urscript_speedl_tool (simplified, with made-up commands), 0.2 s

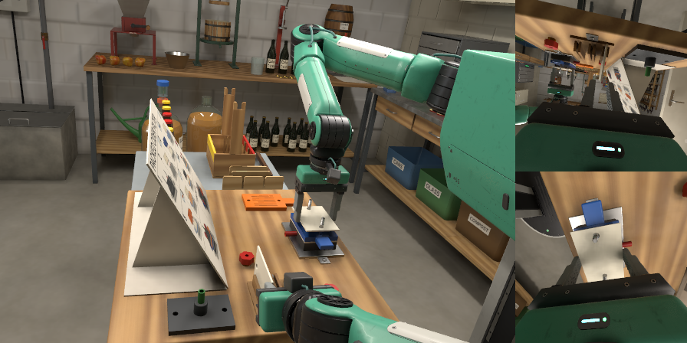R 184 461 850, 0 100 0, -98 0 -22, 79. L 79 431 535, -19 43 89, -98 0 -21, 22. Camera 529, 4 39 92, 99 -10 0

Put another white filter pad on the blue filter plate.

right: speedl(in_tool([0.000, -0.001, 0.038, 0.00, 0.00, 0.00]), a=5)
right: rq_move(81)
left: speedl(in_tool([0.000, 0.000, 0.000, 0.00, 0.00, 0.00]), a=5)
left: rq_move(205)
